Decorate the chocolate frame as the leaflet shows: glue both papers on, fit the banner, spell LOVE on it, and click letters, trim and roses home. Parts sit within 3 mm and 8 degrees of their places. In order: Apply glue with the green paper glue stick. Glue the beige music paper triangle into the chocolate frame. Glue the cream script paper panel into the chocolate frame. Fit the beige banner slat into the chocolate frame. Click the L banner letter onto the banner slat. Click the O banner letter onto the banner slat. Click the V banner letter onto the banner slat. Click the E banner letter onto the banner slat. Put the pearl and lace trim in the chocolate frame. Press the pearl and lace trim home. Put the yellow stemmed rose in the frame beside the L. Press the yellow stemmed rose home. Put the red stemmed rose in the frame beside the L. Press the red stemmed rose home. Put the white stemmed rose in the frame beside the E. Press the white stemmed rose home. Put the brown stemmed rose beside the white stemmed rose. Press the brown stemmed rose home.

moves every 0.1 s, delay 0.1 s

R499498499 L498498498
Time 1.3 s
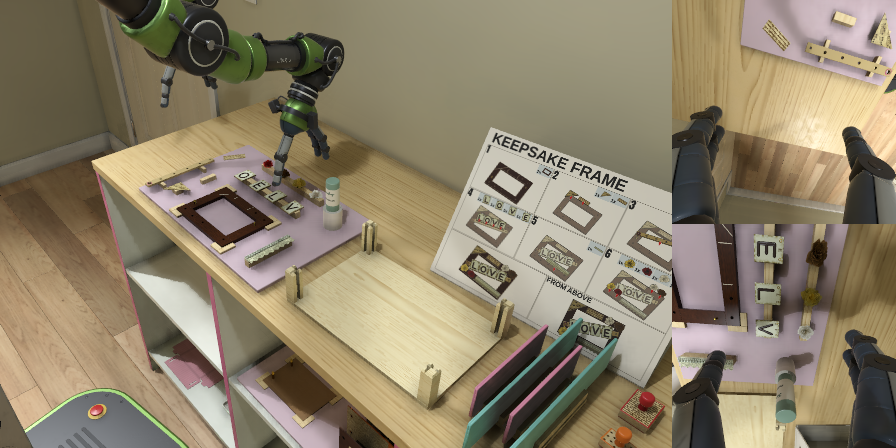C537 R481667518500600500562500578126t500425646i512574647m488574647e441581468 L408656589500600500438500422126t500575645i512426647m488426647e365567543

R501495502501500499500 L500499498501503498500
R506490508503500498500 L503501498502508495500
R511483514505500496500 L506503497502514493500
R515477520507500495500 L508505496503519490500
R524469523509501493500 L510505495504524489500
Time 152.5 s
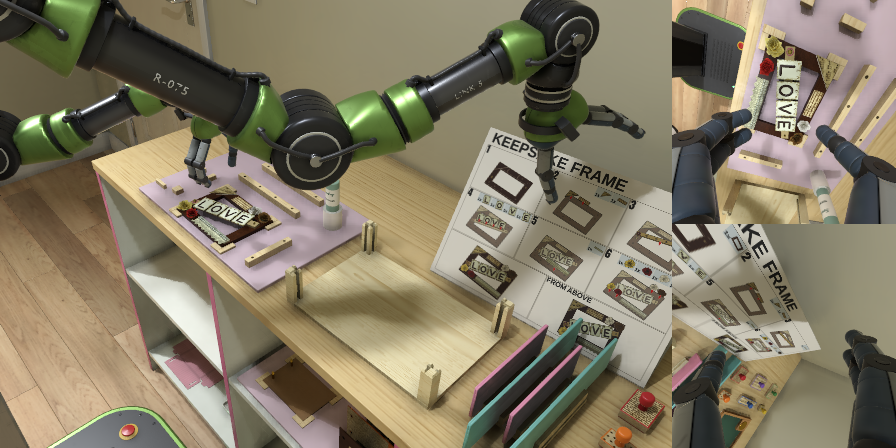C537 R595617436569571516569429516126t500425646i512574647m488574647e489594411 L439664507500600500554500584070t500544644i512457645m488457645e347632476

hold
hold
hold
hold
hold
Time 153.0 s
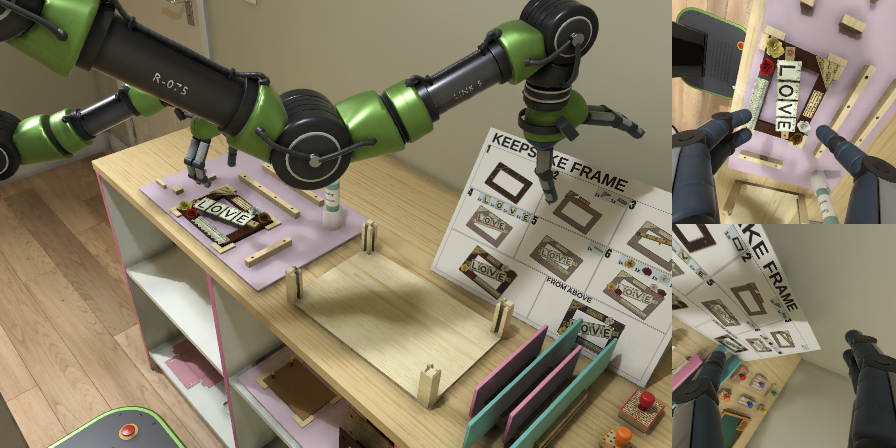C537 R595617436569571516569429516126t500425646i512574647m488574647e489594411 L439664507500600500554500584070t500544644i512457645m488457645e347632476

hold
hold
hold
hold
hold
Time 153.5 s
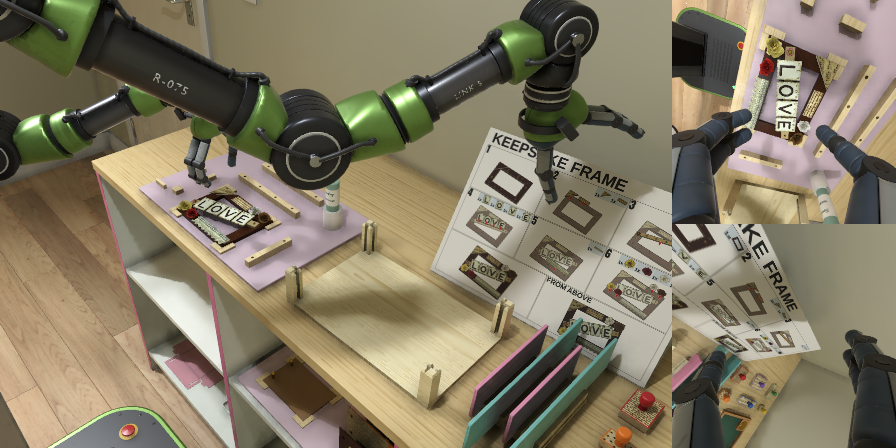C537 R595617436569571516569429516126t500425646i512574647m488574647e489594411 L439664507500600500554500584070t500544644i512457645m488457645e347632476

done
